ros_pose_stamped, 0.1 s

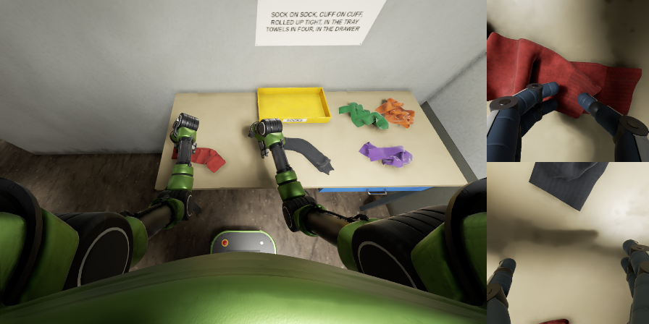R 604 -72 877, 0 0 -100, -86 -51 0, 126, tips 0 -75 145, 12 74 147, -12 74 147. L 579 296 858, -1 -4 -100, 6 100 -4, 23, tips 0 21 145, 12 -19 146, -12 -20 146. Base. Head 0 63. Camera 98 1 1674, 45 0 -89, 0 -100 0
right_pose: {position: {x: 0.6038, y: -0.0723, z: 0.8773}, orientation: {x: -0.870, y: 0.493, z: 0.000, w: 0.001}}
right_gripper: {position: 0.1261}
right_thumb: {thumb_x: 0.0000, thumb_y: -0.0749, thumb_z: 0.1453}
right_index: {index_x: 0.0115, index_y: 0.0743, index_z: 0.1466}
right_middle: {middle_x: -0.0115, middle_y: 0.0741, middle_z: 0.1465}
left_pose: {position: {x: 0.5789, y: 0.2963, z: 0.8584}, orientation: {x: -0.028, y: -0.999, z: 0.019, w: 0.003}}
left_gripper: {position: 0.0231}
left_thumb: {thumb_x: 0.0000, thumb_y: 0.0207, thumb_z: 0.1454}
left_index: {index_x: 0.0115, index_y: -0.0193, index_z: 0.1465}
left_middle: {middle_x: -0.0115, middle_y: -0.0197, middle_z: 0.1464}
base: {forward: 0.0000, left: 0.0000, turn_left: 0.000}
head: {pan: 0.000, tilt: 1.100}

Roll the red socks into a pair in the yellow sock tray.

right_pose: {position: {x: 0.6039, y: -0.0723, z: 0.8773}, orientation: {x: -0.870, y: 0.493, z: 0.000, w: 0.001}}
right_thumb: {thumb_x: 0.0000, thumb_y: -0.0751, thumb_z: 0.1457}
right_index: {index_x: 0.0115, index_y: 0.0742, index_z: 0.1466}
right_middle: {middle_x: -0.0115, middle_y: 0.0742, middle_z: 0.1464}
left_pose: {position: {x: 0.5789, y: 0.2961, z: 0.8455}, orientation: {x: -0.028, y: -0.999, z: 0.019, w: 0.002}}
left_gripper: {position: 0.0232}
left_thumb: {thumb_x: 0.0000, thumb_y: 0.0210, thumb_z: 0.1455}
left_index: {index_x: 0.0115, index_y: -0.0191, index_z: 0.1463}
left_middle: {middle_x: -0.0115, middle_y: -0.0195, middle_z: 0.1462}
base: {forward: -0.0002, left: 0.0001, turn_left: 0.000}
head: {pan: 0.001, tilt: 1.099}
